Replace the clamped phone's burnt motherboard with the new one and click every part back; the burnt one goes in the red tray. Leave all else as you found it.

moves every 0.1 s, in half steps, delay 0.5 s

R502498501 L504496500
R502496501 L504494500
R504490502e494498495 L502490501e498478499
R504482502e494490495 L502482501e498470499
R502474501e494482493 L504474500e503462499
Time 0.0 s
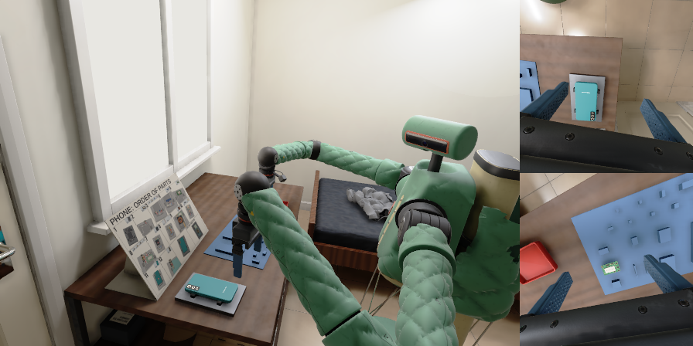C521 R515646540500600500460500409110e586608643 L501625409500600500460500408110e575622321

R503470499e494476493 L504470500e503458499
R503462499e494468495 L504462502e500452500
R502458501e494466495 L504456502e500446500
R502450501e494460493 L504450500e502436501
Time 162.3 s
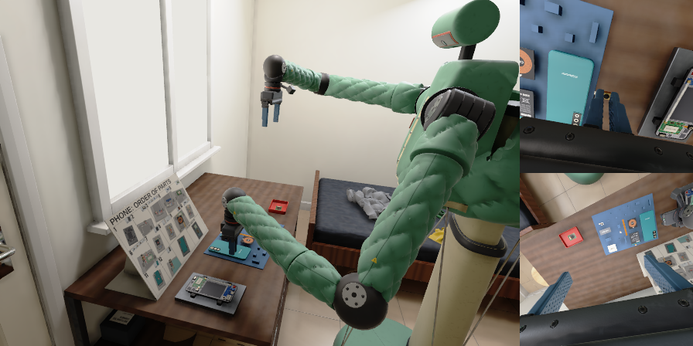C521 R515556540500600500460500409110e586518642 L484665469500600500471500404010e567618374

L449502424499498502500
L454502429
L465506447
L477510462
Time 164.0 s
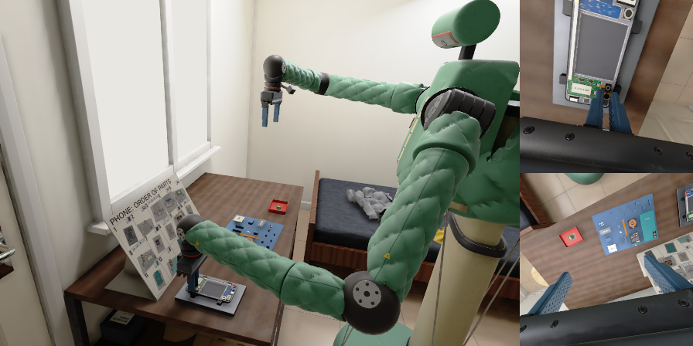C521 R515556540500600500460500409110e587518643 L458670430500600499473499404010e565606361

L504520501
L506520501501500498500
L506520501
hold
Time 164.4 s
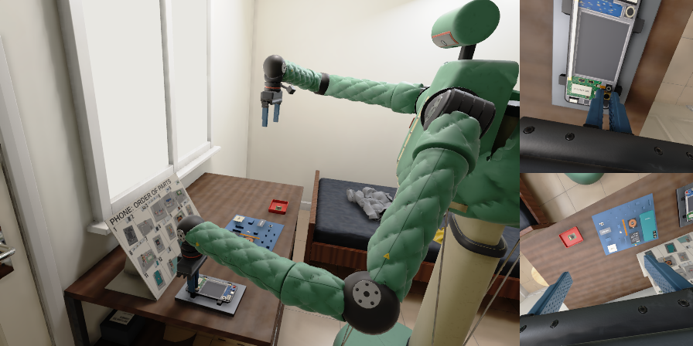C521 R515556540500600500460500409110e587518643 L458671430499600500473499404010e565607361

hold
L506512501
L506502501
L506496501
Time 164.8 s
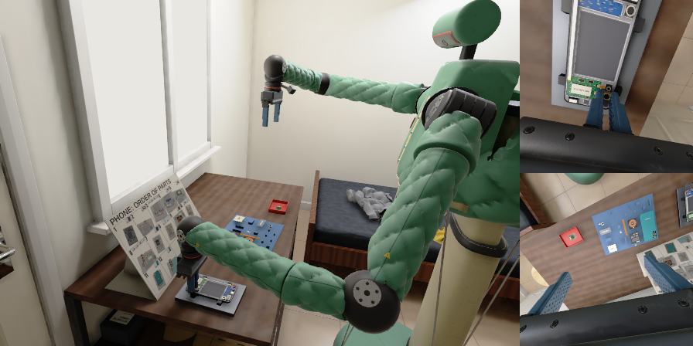C521 R515556540500600500460500409110e586518642 L458672430499600500473500404010e565607362

L506492501
hold
hold
hold
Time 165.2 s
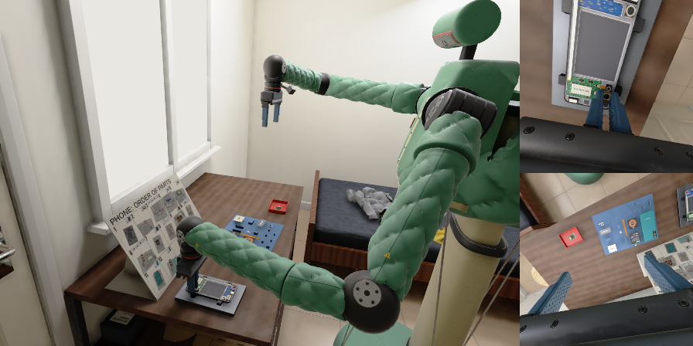C521 R515556540500600500460500409110e586518642 L458672430500600500473500404010e565607362

hold
L506492501500500498510
L506492501498500499507
hold
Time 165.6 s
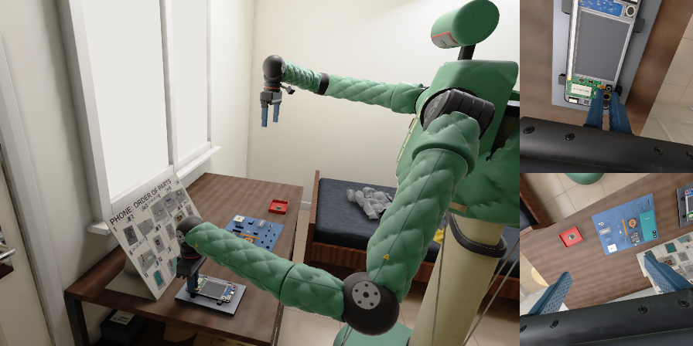C521 R514556540500600500459500409110e587518643 L458672430500600500473500404010e565607361

L504494501500500500500
L502494500
L502484501
L504474507
L517474527
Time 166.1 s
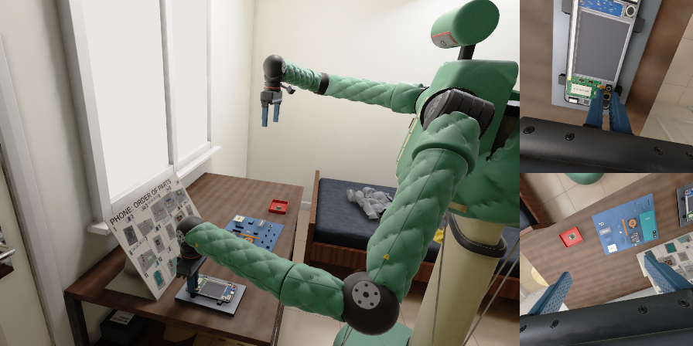C521 R515556540500600500460500409110e587518643 L458671430500600500473500404020e565607361

L532480550500500500503
L546486571
L550490583500502500500
L551492585
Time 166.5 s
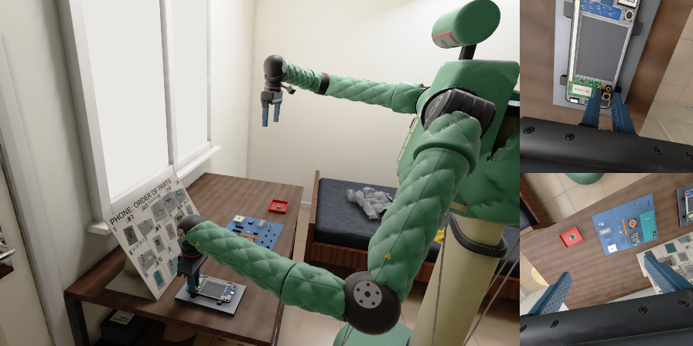C521 R515556540500600500460500409110e587518643 L458670430500600500473500404017e565606361

L551492585
L554494588
L553494584
L556496588500502500500
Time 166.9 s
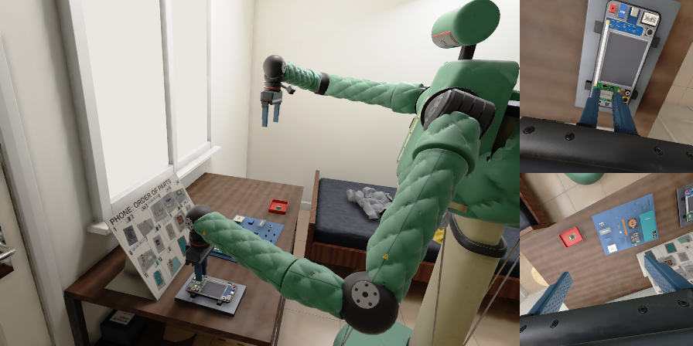C521 R515556540500600500460500409110e587518643 L464666440500600500473500404020e565608363

L553496586
L553498586
L553498586
L551498585
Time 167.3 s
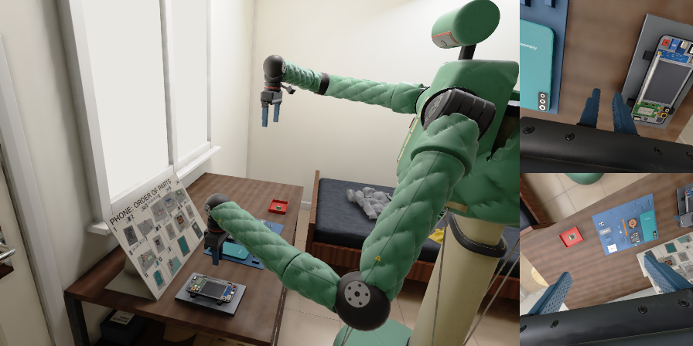C521 R515556540500600500460500409110e586518643 L474665459500600500472500404020e565614370

L554498588500502500500e490526562
L553498584
L553500586
L553500586
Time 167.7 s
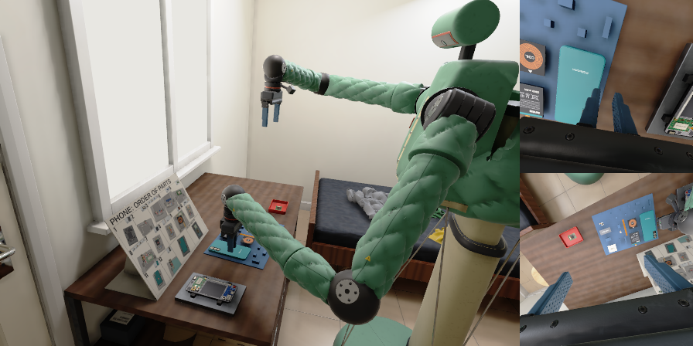C521 R515556540500600500460500409110e586518643 L486665478500600500471500404020e565621380

L553500586
L554502588502502500500
L553504586
L553506586
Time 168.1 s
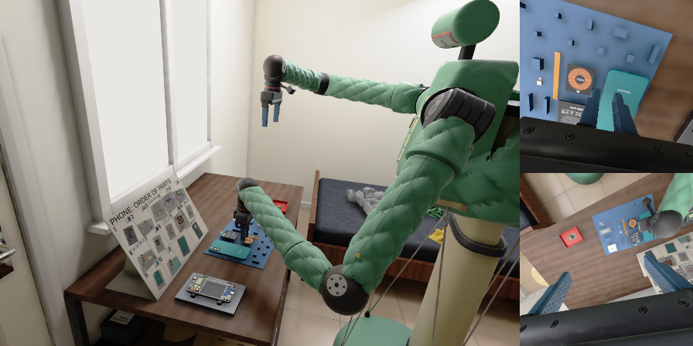C521 R515556540500600500460500409110e586518642 L496665497500600499471499404020e564627391

L551506585
L548510579500502500500
L543516570
L529526545
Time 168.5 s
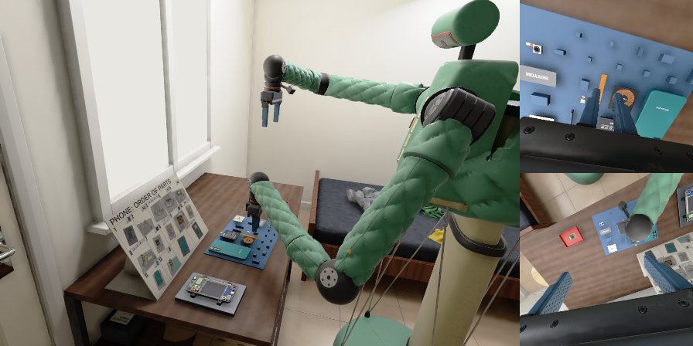C521 R515556540500600500460500409110e586518642 L507666516500600500470500405020e564633406

L515532521
L508524506
L502512500
hold
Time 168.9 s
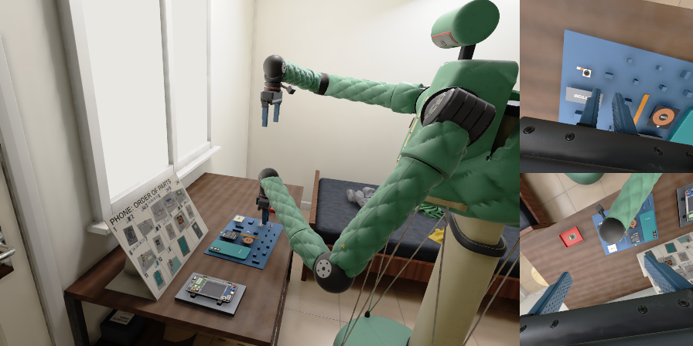C521 R515556540500600500460500409110e586518642 L518668535500600500469500405020e566638421

hold
hold
L502500500
L502504500
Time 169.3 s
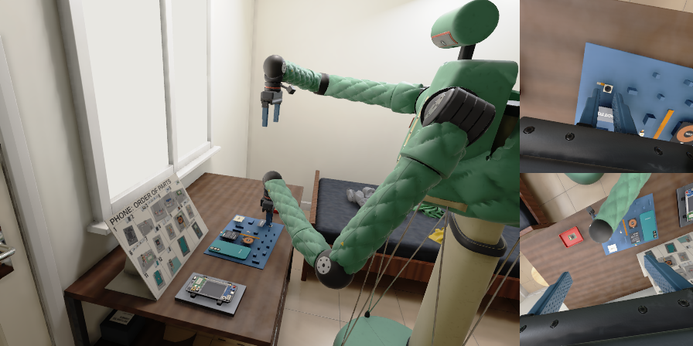C521 R515556540500600500460500409110e586518642 L522675542500600500469500405020e569641426

L502506500
L502506500
L502504500
hold
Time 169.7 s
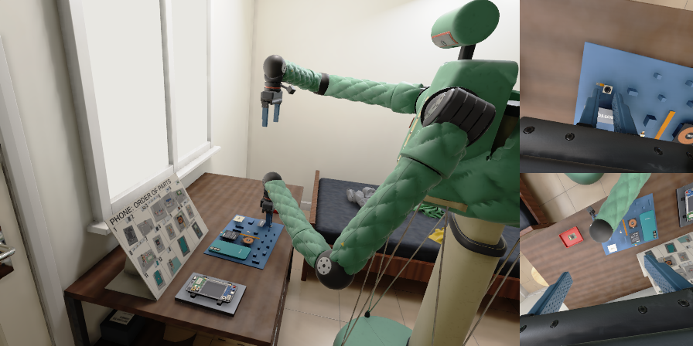C521 R515556540500600500460500409110e586518642 L522675541500600500469500405020e569641426

L502498500
hold
hold
L502498501500498500480
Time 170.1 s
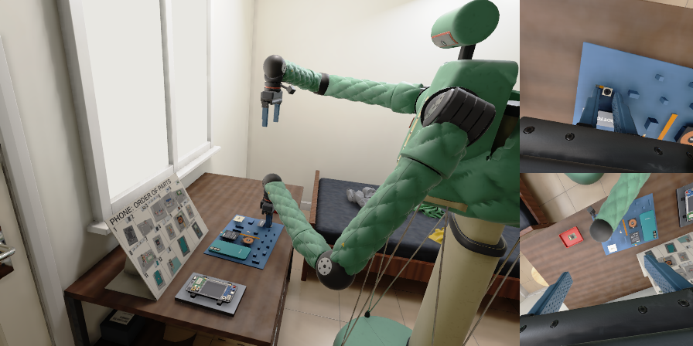C521 R515556540500600500460500409110e586518642 L522677541500600500469500405020e569641426

hold
L502496500
hold
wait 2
L502484500
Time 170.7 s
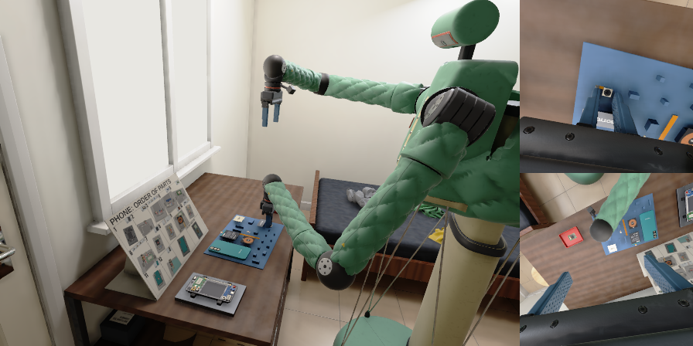C521 R515556540500600500460500409110e586518642 L522678541500600500470500405013e570641426

L500470498
L493460487e479486499
L485456471
L469464448
L454478427
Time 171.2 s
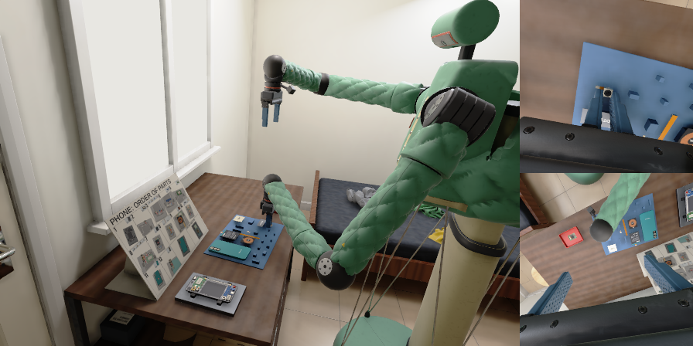C521 R515556540500600500460500409110e586518642 L522677541500600500470500405012e570641426

L447484416
L446488412
L450490417498498500500
L447490416
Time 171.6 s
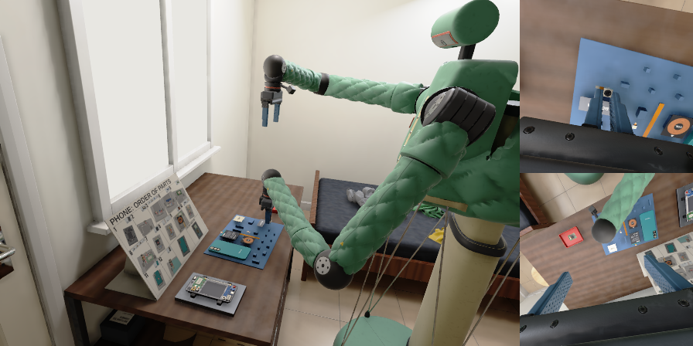C521 R515556540500600500460500409110e586518642 L520670538500600500470500405012e567639423

L447492416
L448494418
L448494418
L448494418500498502500
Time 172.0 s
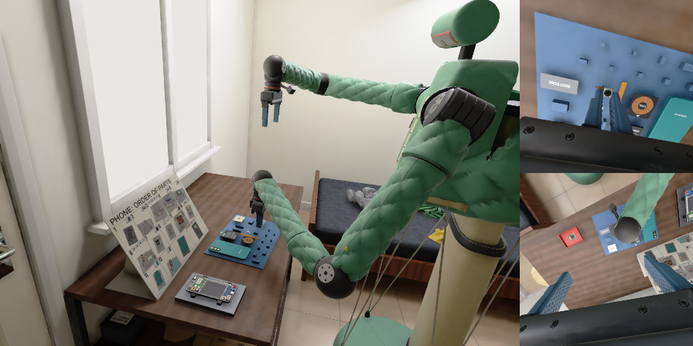C521 R515556540500600500460500409110e586518642 L509666520500600500470501405012e565634409

L447494416
L447496416
L450496417e486468460
L447496416
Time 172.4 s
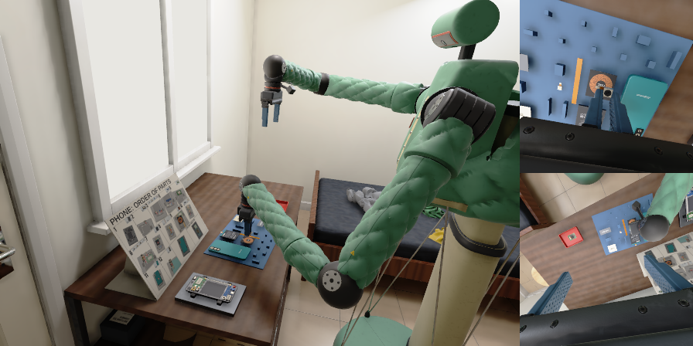C521 R515556540500600500460500409110e586518642 L497665501500600500470500404012e563629396

L447496414
L447498416500498500500
L447498416
L447498416
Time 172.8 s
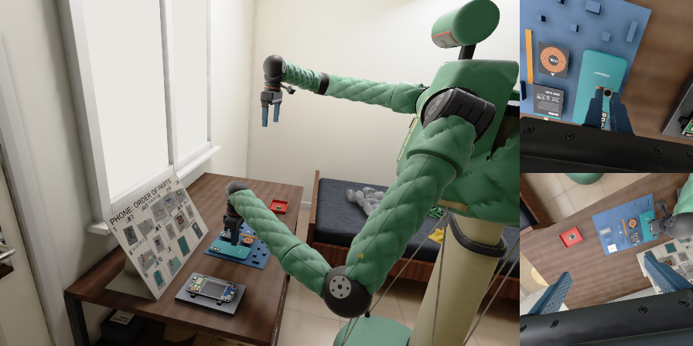C521 R515556540500600500460500409110e586518642 L485665483500600500471500404012e563622384

L450500417
L450502419
L453502423
L456502428498498500500
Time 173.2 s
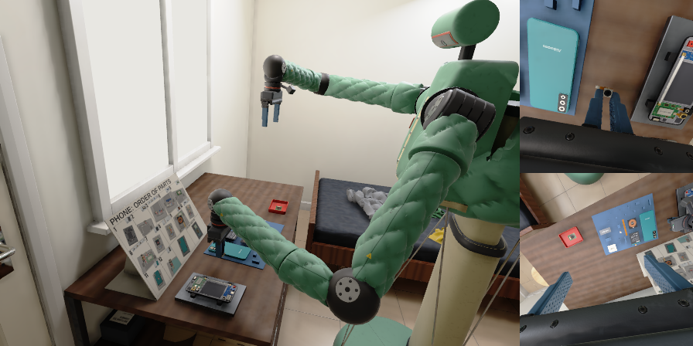C521 R515556540500600500460500409110e586518643 L473665464500600500472500404012e562615374

L467508446
L477510462
L489510480
L499506496
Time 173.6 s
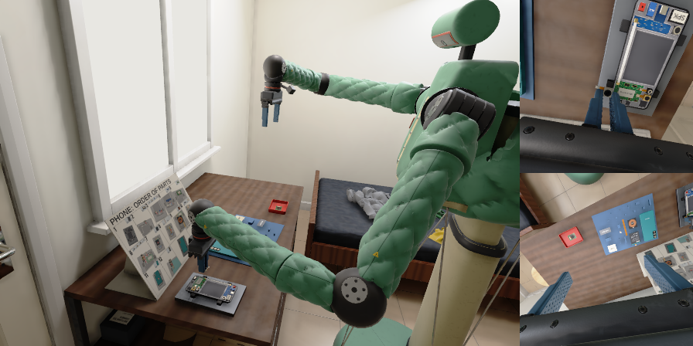C521 R515556540500600500460500409110e586518643 L461666445500600500472500404012e562609367

hold
hold
hold
L502500500
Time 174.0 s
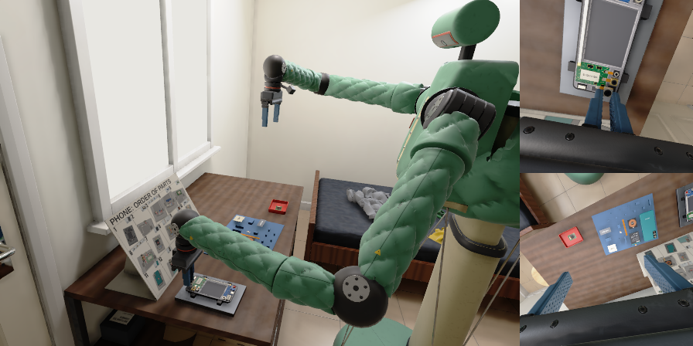C521 R515556540500600500460500409110e587518643 L453668432501600500473500404012e561606365

L502506500
L502506501
hold
hold
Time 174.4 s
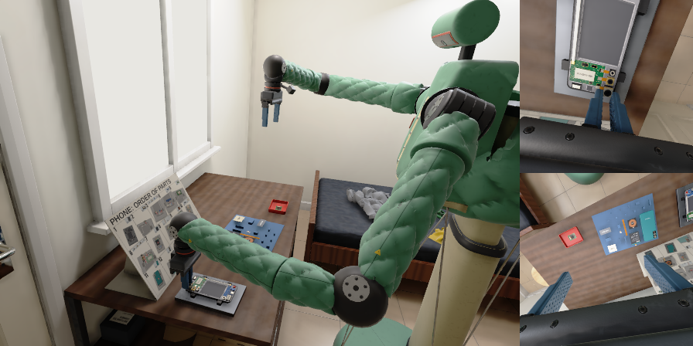C521 R515556540500600500460500409110e587518643 L453670432500600499473500404012e561607365

L504496499500500500510
L504496499500500500507
L502496501
hold
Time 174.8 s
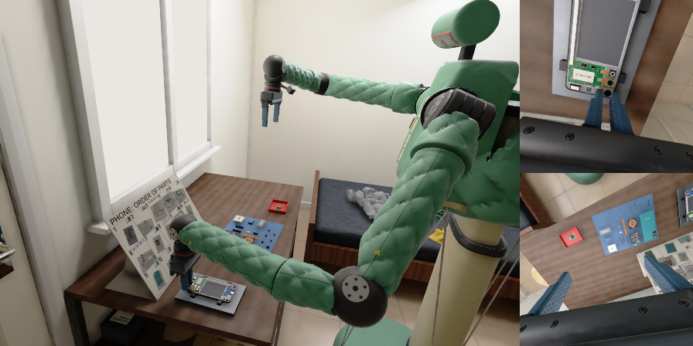C521 R515556540500600500460500409110e587518643 L452671432500600500473500404012e561607366

hold
L502490500
L504484499
L510486498
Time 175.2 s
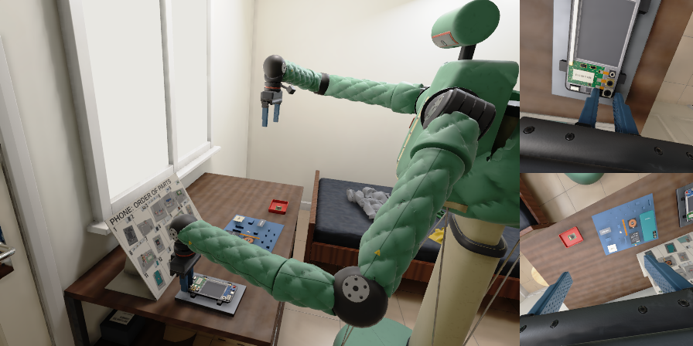C521 R515556540500600500460500409110e587518643 L453671432500600500473500404019e561607366

L516492496
L514496497
hold
hold
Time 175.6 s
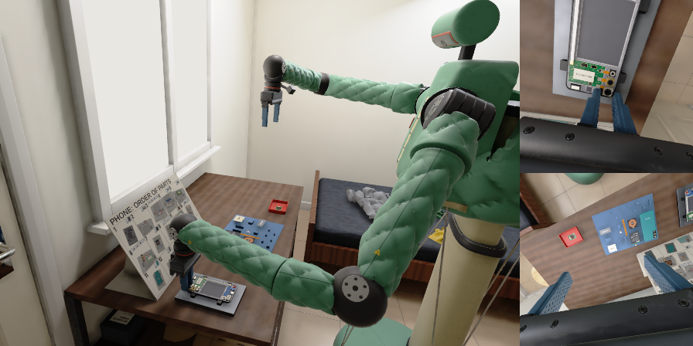C521 R515556540500600500460500409110e587518643 L452670432500600500473500404019e561607366

hold
L502496501500500500481
hold
hold
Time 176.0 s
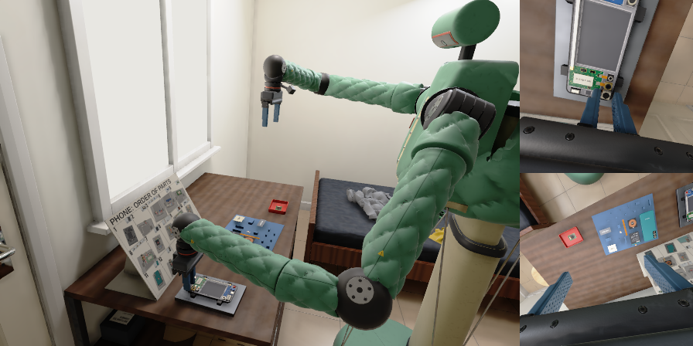C521 R515556540500600500460500409110e587518643 L455670431500600499473500404019e562606364

hold
hold
L502500501
L502504501
L502506501
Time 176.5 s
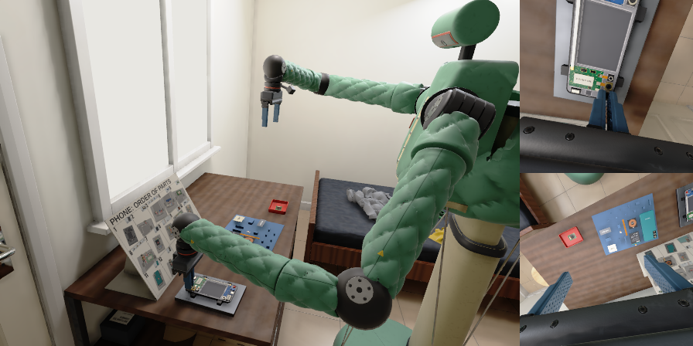C521 R515556540500600500460500409110e587518643 L454670431501600500473500404000e562606364

L502508500
L502514500
L502518500
L502522500
hold
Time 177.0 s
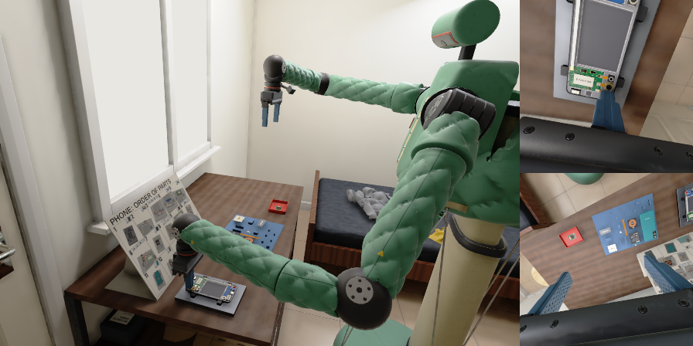C521 R515556540500600500460500409110e587518643 L454670431500600500473500404000e562607364

L504522499
hold
hold
hold
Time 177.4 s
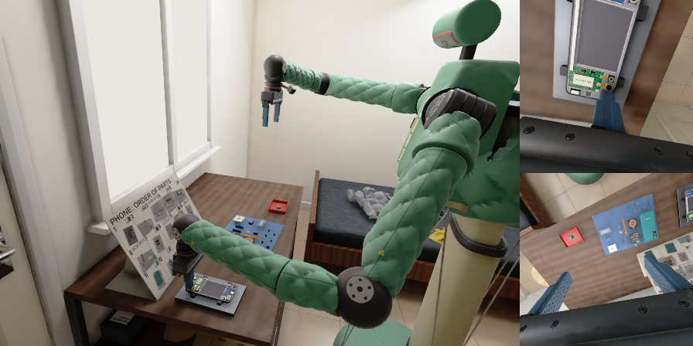C521 R515556540500600500460500409110e586518643 L454671431500600500473500404000e562607364

L504508499
L504494499
L504480501
L506468507500500502500
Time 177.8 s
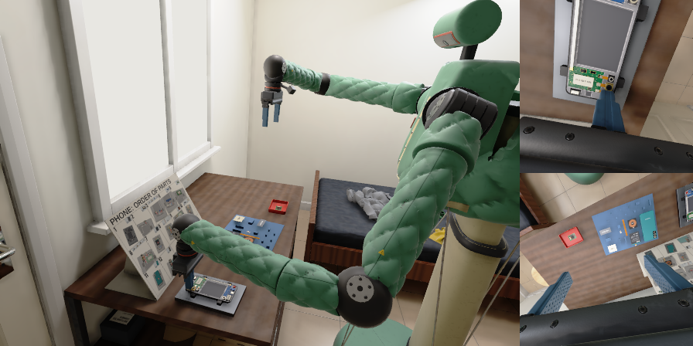C521 R515556540500600500460500409110e586518642 L454671431500600500473500404000e562607365

L518468531
L531478554500500502513
L538486573
L540492583
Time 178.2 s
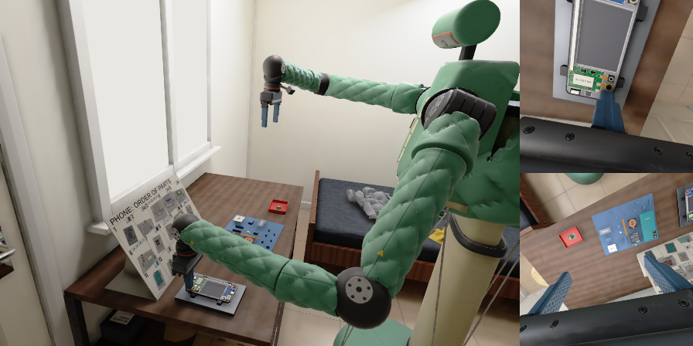C521 R514557540500600500460500409110e586518642 L454670431501600500473500404000e562607364

L542496591500502500500
L542496591
L542494591
L544494590
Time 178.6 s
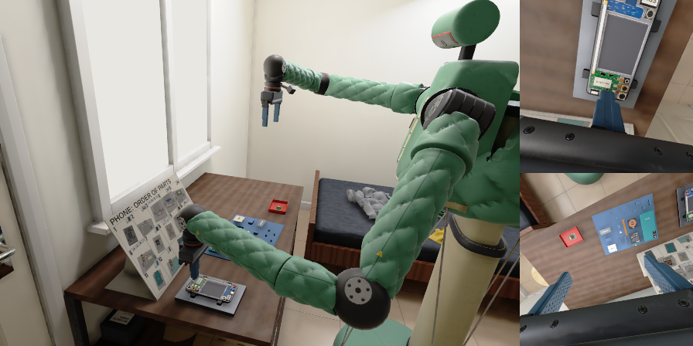C521 R515556540500600500460500409110e587518643 L458665439500600500473500404000e562607365

L544494590500502500500
L546498590
L544498590
L542500591
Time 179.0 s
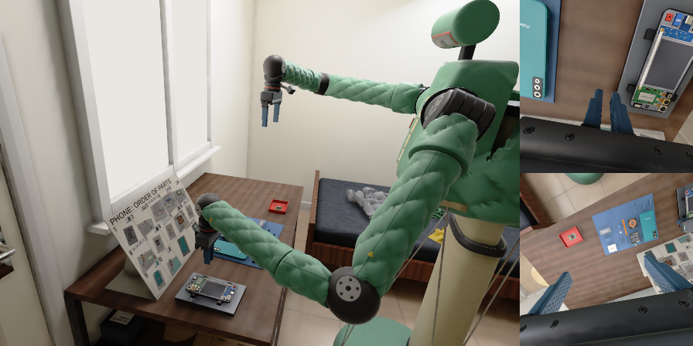C521 R514556540500600500460500409110e586518643 L467665459500600500472500404013e561613372

L542500591
L544502588500502500500
L543502586
L544502590e490520570
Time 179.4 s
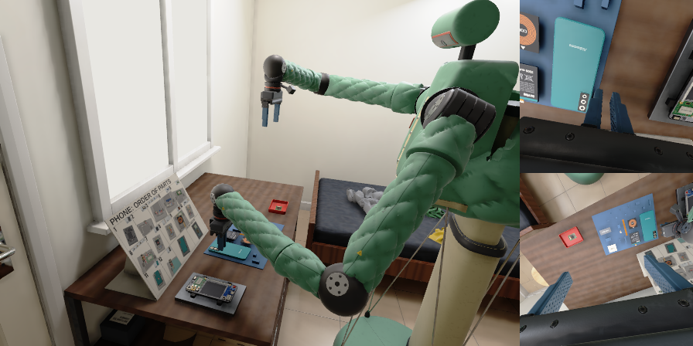C521 R515556540500600500460500409110e586518643 L476665479500600500471500404013e560619383

L544504588
L543508586500502500500
L541512585
L534516572
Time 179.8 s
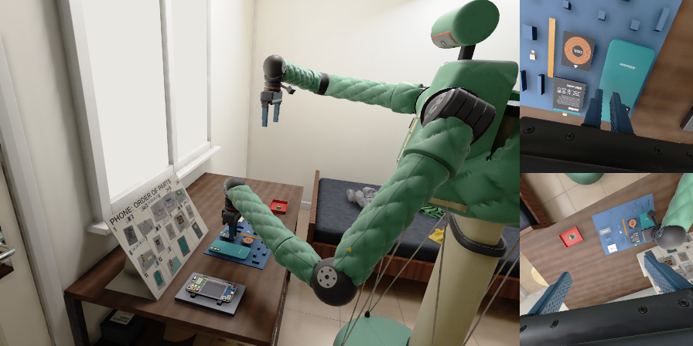C521 R515556540500600500460500409110e586518642 L484666499500600499470499405013e559625395

L523526546
L511532520502502500500
L506526507
L504512501
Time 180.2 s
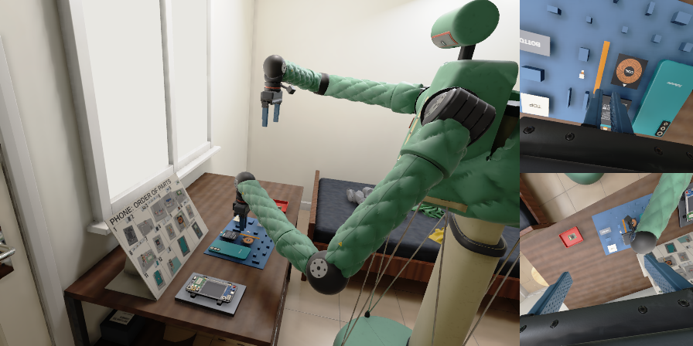C521 R515556540500600500460500409110e586518642 L493668518500600499469499405013e558630410

L502502500
hold
hold
hold
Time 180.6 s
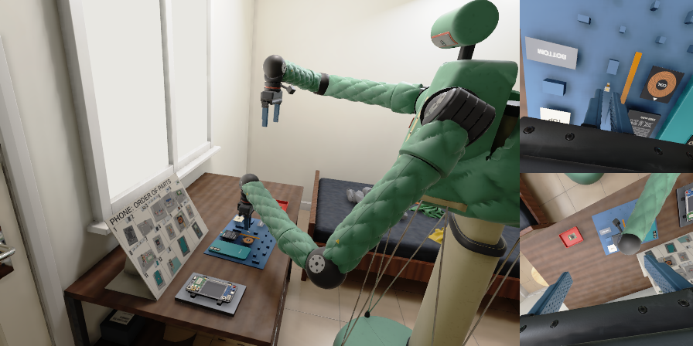C521 R515556540500600500460500409110e586518642 L497674527500600500469500405013e559633418

L502500500
L502504500
L502506500
L502506500
hold
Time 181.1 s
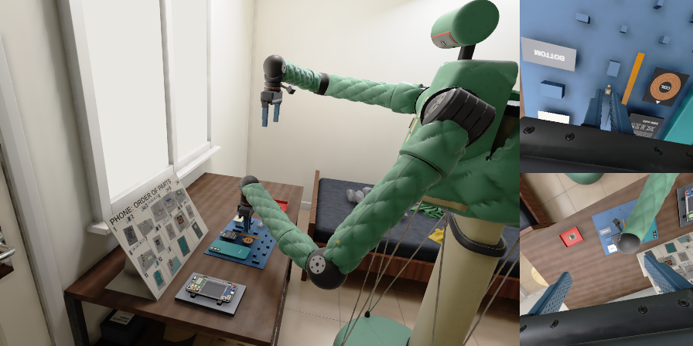C521 R515556540500600500460500409110e586518642 L497675527500600500469500405013e560634418

L502500501
hold
hold
hold
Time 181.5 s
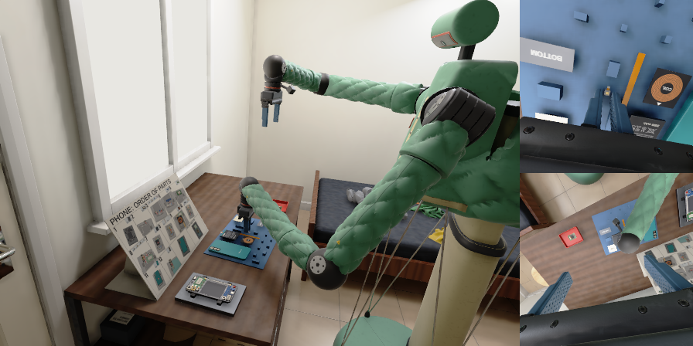C521 R515556540500600500460500409110e586518642 L497677527500600500469500405013e560634418

L502498500498498500487
hold
hold
hold
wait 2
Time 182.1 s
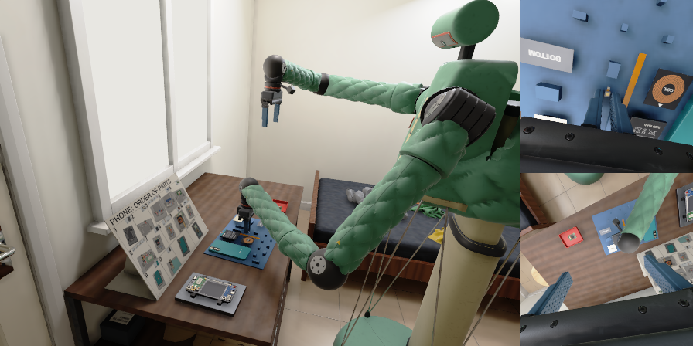C521 R515556540500600500460500409110e586518642 L497677527500600500469500405013e561634418

L502484501
L501468498
L497456486502500500500
L489452472
L475460444502500500500
L460472419
